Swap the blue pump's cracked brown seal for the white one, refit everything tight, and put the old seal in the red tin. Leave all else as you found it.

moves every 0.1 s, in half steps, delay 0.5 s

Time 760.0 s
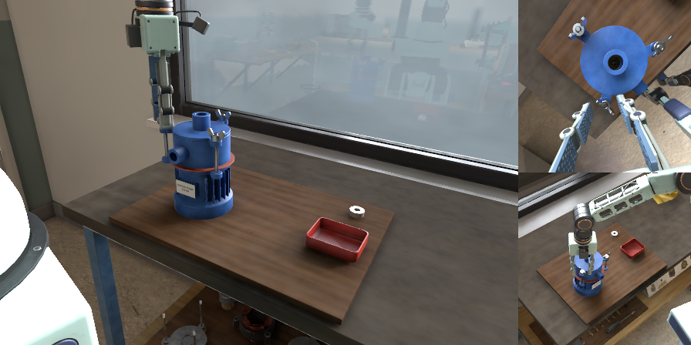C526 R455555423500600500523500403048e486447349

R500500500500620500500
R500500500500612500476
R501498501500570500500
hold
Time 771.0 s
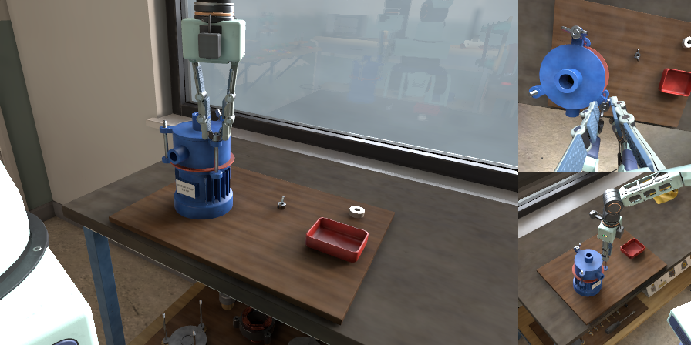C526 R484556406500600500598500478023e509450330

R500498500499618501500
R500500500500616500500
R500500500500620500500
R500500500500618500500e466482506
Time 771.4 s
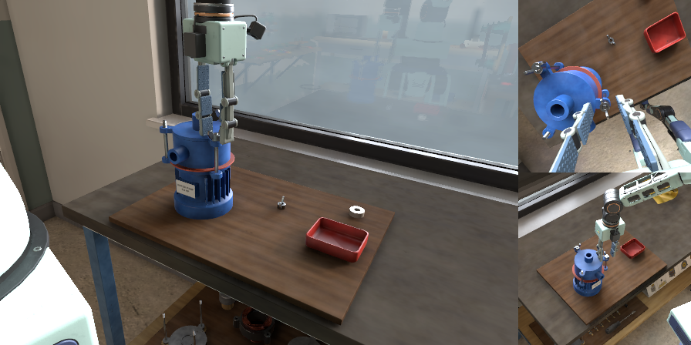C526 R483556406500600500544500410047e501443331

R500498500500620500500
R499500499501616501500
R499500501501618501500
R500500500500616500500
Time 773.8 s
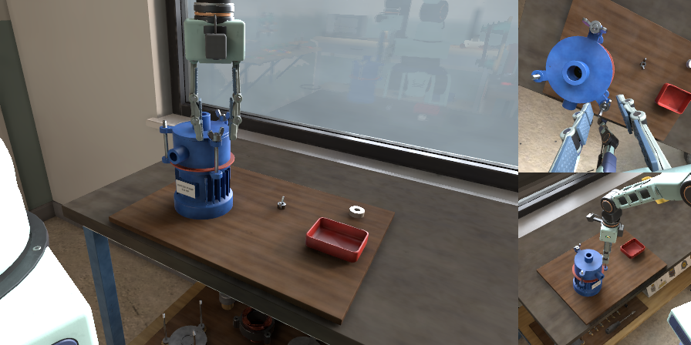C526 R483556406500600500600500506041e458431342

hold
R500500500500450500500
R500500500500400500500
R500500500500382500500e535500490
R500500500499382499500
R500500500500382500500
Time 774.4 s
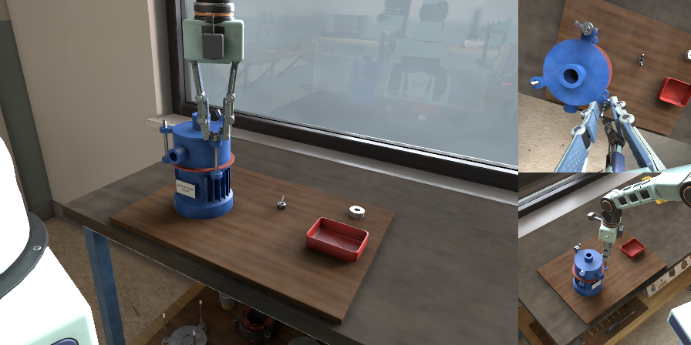C526 R484556406500600500600500504024e457431342

R500500500500382500500
R500500500500380500500
R500500500500382500500
R500500500500382500500
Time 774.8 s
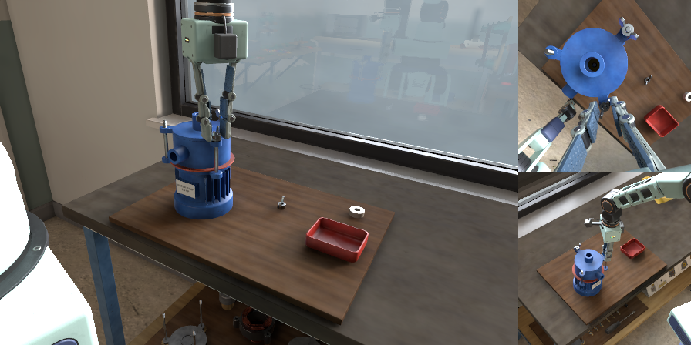C526 R483556406500600500573500568024e464431340

R500500500500382500500
R500500500500382500500e538506490
R500500500500382500500
R500500500500380500500
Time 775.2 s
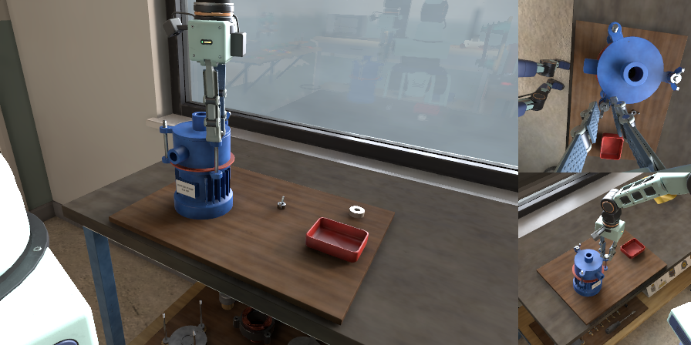C526 R483556406500600500493500600024e470431338

R500500500500380500500
R500500500500382500500
R500500500500380500500
R500500500501384499500
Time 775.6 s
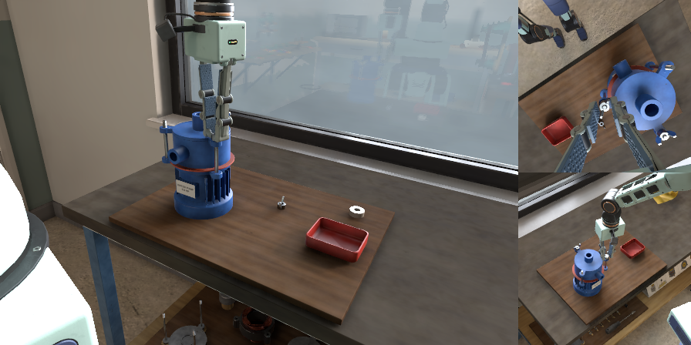C526 R483556406500600500418500557024e477432336

R500500500501380499500e542516491
R500500500499380499500
R500500500499382499500
R500500500500384500500
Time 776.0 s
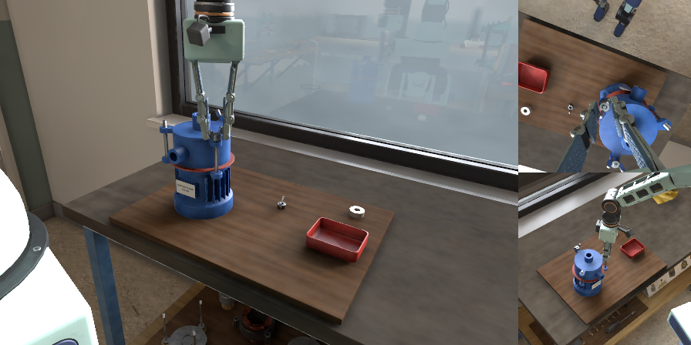C526 R483556406500600500404500471024e484434334

R500500500500382500500
R500502500500382500500
R500502500500382500500e547534492
R500500500500382500500
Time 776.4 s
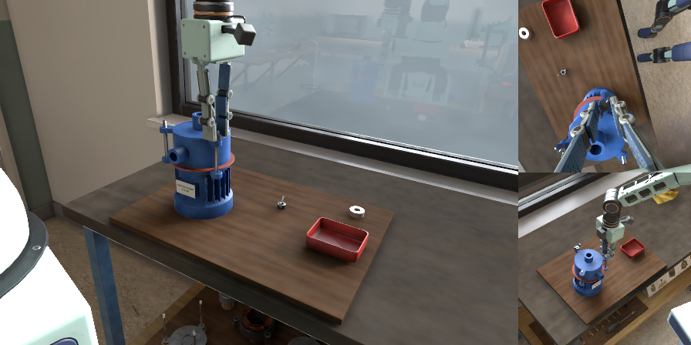C526 R483556406501600500463500407024e493438333

R500500500500380500500
R500500500500380500500
R500500500500398500500
R500502500500484500500
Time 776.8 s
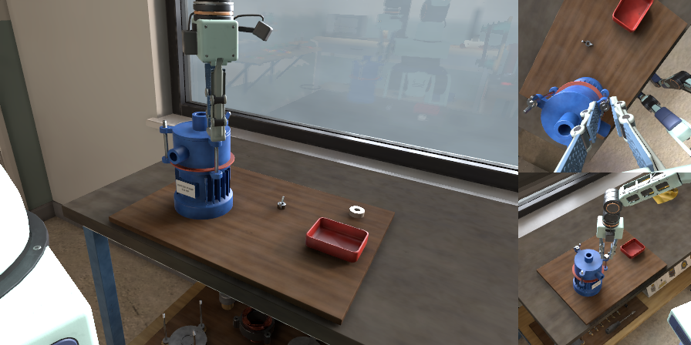C526 R483556406500600500559500419024e502444331

R500502500500568500524
R499500499500610500500e469470503
R500498500500620500500
R500500500501620501500
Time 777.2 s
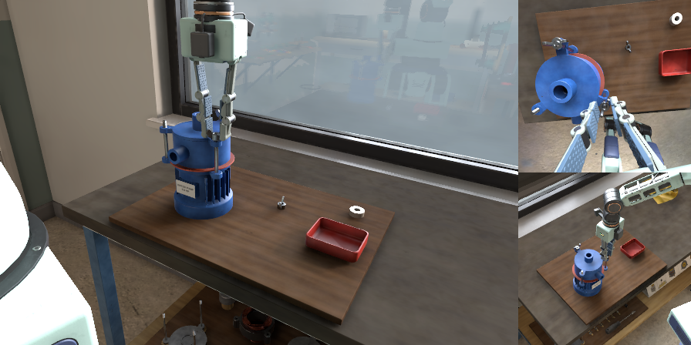C526 R483555406500600500599500483024e510450330

R500500500501618501500
R500500500499618501500
R500500500499620501500
R499500501500618500500
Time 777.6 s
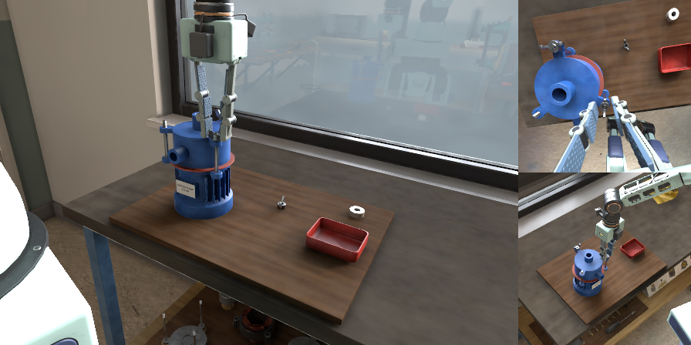C526 R483556406500600500571500430045e503445331

R499498499500616500500
R500498500500616500500e466484506
R500500500501620501500
R500500500501620501500
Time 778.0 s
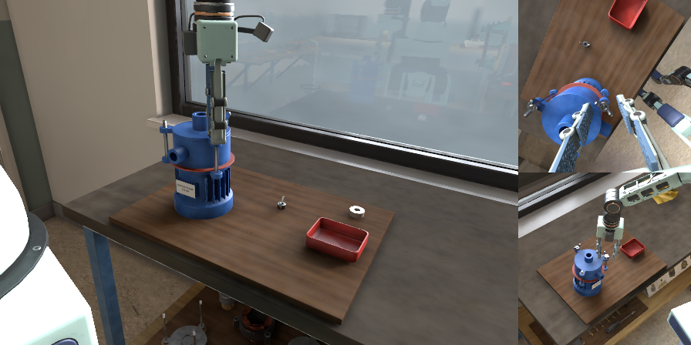C526 R483556406500600500501500400048e494439332

R500500500500616500500
R500500500499616501500
R500500500499616501500
R500500500500618500500
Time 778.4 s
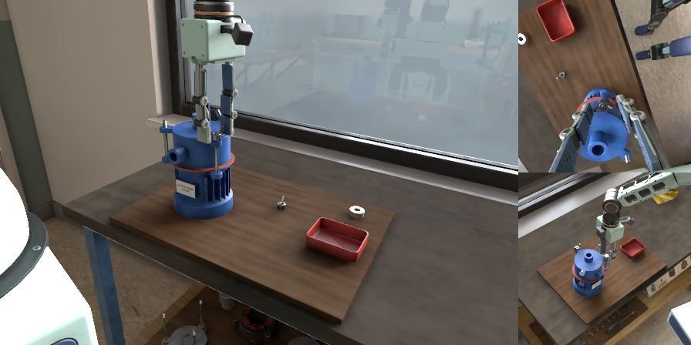C526 R483556406500600500422500437048e486435334

R500500500500620500500
R500500500500620500500
R500500500500618500500
R500500500500616500500e477496506
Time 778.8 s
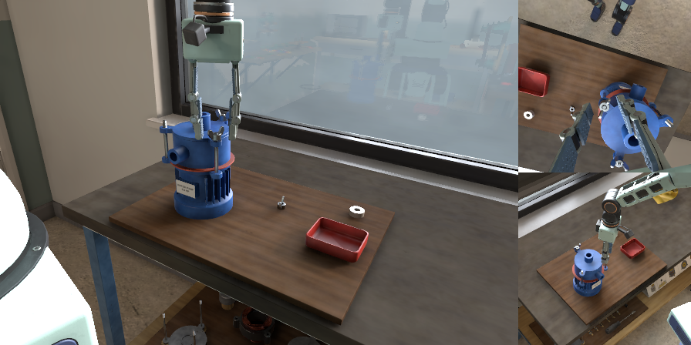C526 R483556406500600500402500521048e478432336

R500500500501618501500
R500500500501618501500
R500500500500616500500
R500500500500618500500
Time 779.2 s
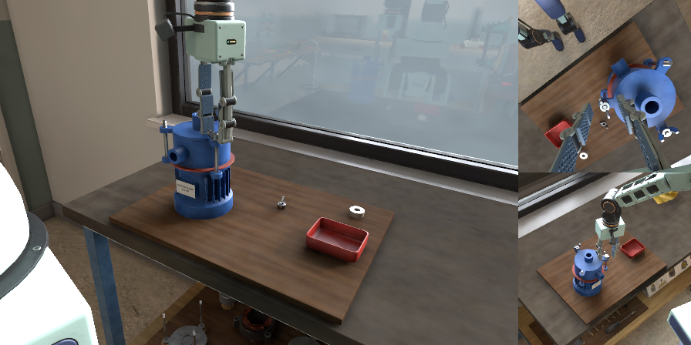C526 R483556406500600500456500590048e471431338

R500500500500616500500
R500500500499616501500
R500500500499610501476
R501500501500570500500
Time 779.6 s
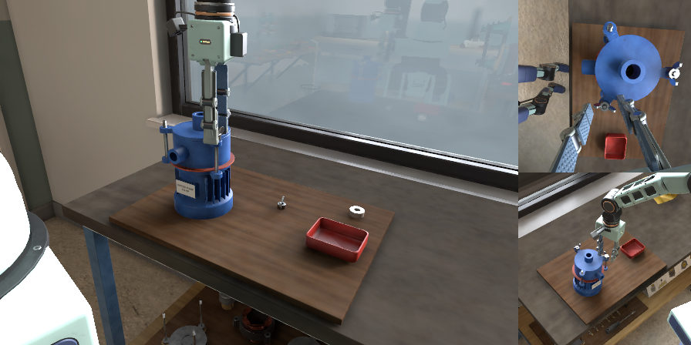C526 R483556406500600500543500590048e465430340

R500500500
hold
hold
hold
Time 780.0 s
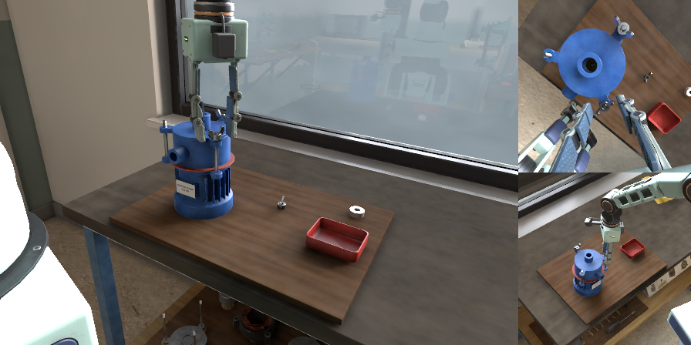C526 R484556406500600500597500524048e459431342

R500500500500500500500
hold
hold
R500500500500450500500
